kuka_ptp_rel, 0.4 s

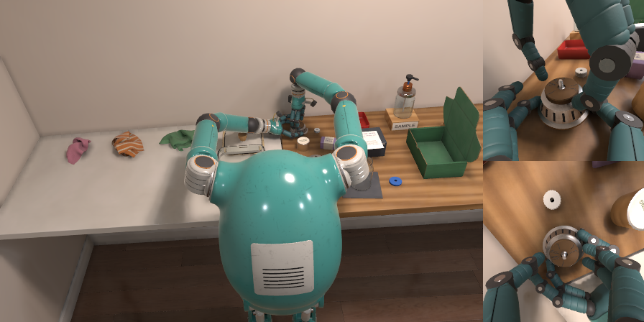R joints 108 35 -85 46 99 -85 -121, 650 -136 47, -1 -1 -100, -90 44 0, 57, tips 0 -38 146, 12 37 147, -12 37 146. L joints 104 26 -114 55 -134 -32 -45, 645 -130 19, 24 -92 -31, -97 -21 -14, 78, tips 0 41 146, 12 -69 147, -12 -40 147. Torso joints 433. Base. Camera -953 37 1216, 76 5 -65, 0 -100 -8

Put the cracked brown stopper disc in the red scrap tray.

R: PTP_REL {A1 -0.44, A2 -0.30, A3 0.01, A4 -0.22, A5 -0.23, A6 0.40, A7 -0.02}
R: GRIP(57.5)
L: GRIP(63.4)
